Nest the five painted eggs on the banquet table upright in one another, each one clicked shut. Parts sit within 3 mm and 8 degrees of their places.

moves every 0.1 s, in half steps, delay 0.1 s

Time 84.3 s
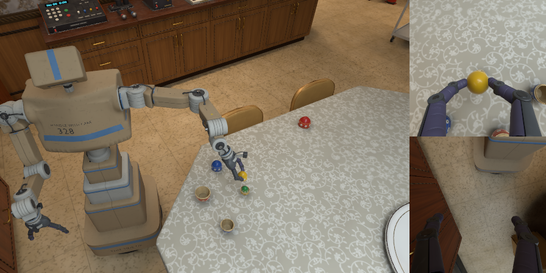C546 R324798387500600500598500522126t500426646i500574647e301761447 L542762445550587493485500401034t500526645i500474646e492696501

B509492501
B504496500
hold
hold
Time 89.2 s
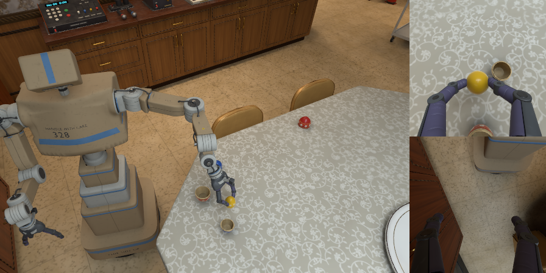C546 R321798382500600500598500522126t500426646i500574647e298761442 L527769416542586472443500418034t500525645i500474646e487699488

L494514492
L497506500
L498500501
hold
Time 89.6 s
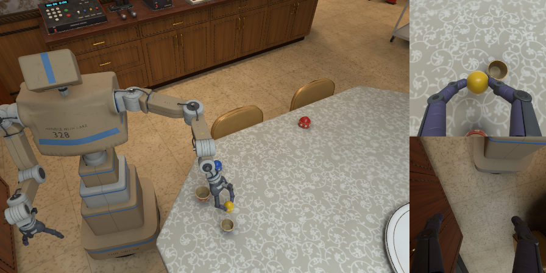C546 R321798382500600500598500522126t500426646i500574647e298761442 L526773413541587471442500419034t500525645i500474646e486700486

hold
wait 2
L496496495
L495496486
L494496475
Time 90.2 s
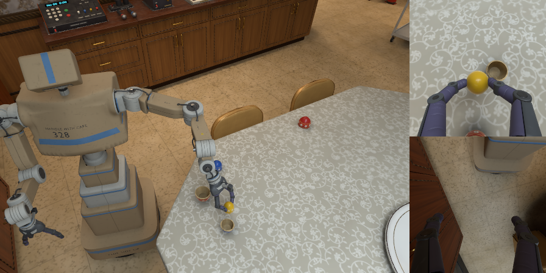C546 R321798382500600500598500522126t500426646i500574647e298761442 L526773412541587471442500419034t500525645i500474646e486700485

L493494468
L491494462
L492496459
L493496460
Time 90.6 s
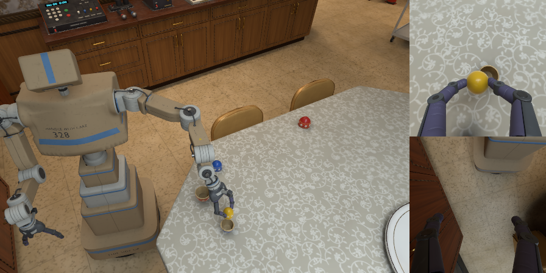C546 R321798382500600500598500522126t500426646i500574647e298761442 L525773404541587471442500419034t500525645i500474646e483701477

L493498468
L495508476
L496520488
L498528497
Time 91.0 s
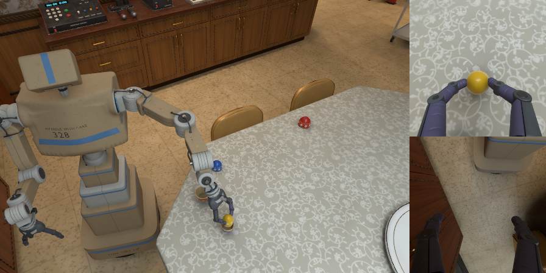C546 R321798382500600500598500522126t500426646i500574647e298761442 L525775398541587471442500419034t500525645i500474646e478701468

L497534502
L497530502
L497520502
L495508504
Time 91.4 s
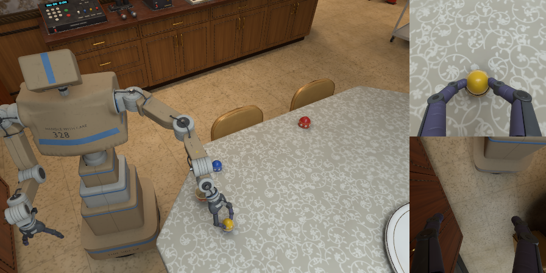C546 R321798382500600500598500522126t500426646i500574647e298761442 L525782397541587471442500419034t500525645i500474646e477705467

hold
hold
L497496502
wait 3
L497494502500498500500t500489497i500517495
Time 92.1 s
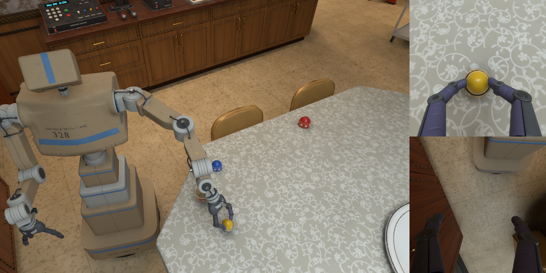C546 R321798382500600500598500522126t500426646i500574647e298761442 L525783397541587471442500419034t500525645i500474646e477706466

L497494502500496500500t500499500i500501500
L497496502500496500500t500502500i500498500
L497494502500496500500i500498500
L497490502
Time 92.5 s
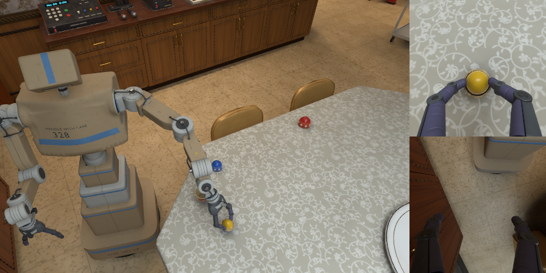C546 R321798382500600500598500522126t500426646i500574647e298761442 L525783397541587472444500417038t500527645i500472646e476706466

L497484502
L495482504t500501500
L495482504t500502500i500499500
L498486504t500502501
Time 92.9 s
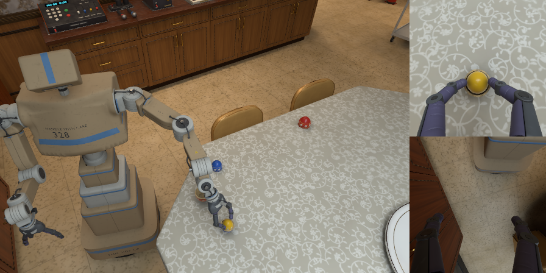C546 R321798382500600500598500522126t500426646i500574647e298761442 L524781397542587472444500417039t500528645i500472646e476705466

hold
Lt500501501
hold
L495494506t500506500i500494500
L493486520500498500500t500514500i500486500
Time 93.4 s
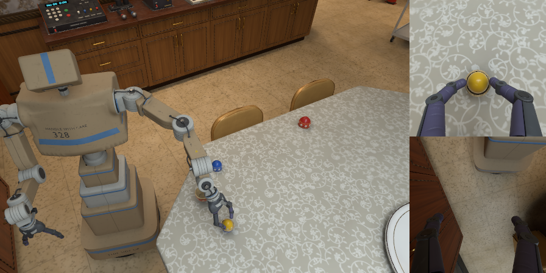C546 R321798382500600500598500522126t500426646i500574647e298761442 L525780397542587472444500417042t500530646i500471646e476705466

L491478542500496500500
L490478573500494500500i500490500e540480570
L486486598501494502500
L483492618502492503500
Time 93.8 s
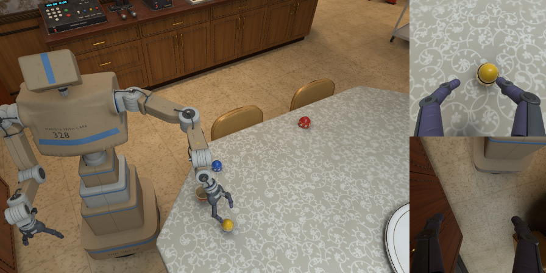C546 R321798382500600500598500522126t500426646i500574647e298761442 L523777408543587474447500415069t500543646i500458646e483702476

L483494628501490504500
L483494628501490504500
L483494630504490505500
L483496628504488505500
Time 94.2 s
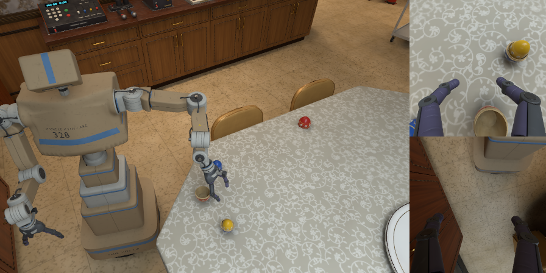C546 R321798382500600500598500522126t500426646i500574647e298761442 L520776435543587477453499412070t500544646i500457646e489700500

L484496622504490505500
L483496615502490503500
L485496606502492503500
L488496594502492503500
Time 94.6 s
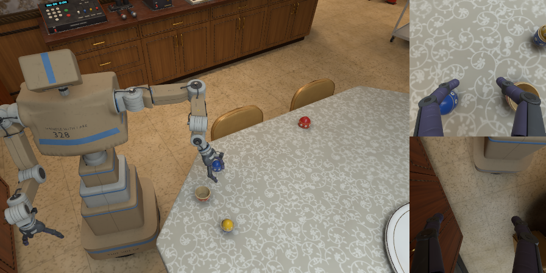C546 R321798382500600500598500522126t500426646i500574647e298761442 L517776461542589481460500408070t500544646i500457646e488699523

L489498586502492503500
L490500573502494503500e476500558
L490502560501496502500e479504548
L494510545
